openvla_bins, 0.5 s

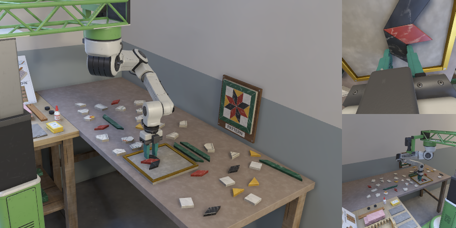R -95 187 1745, -5 92 40, -80 20 -56, 33. Base. Camera 897, 5 -92 -40

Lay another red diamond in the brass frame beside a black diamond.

128 121 126 128 127 128 131 128 128 128
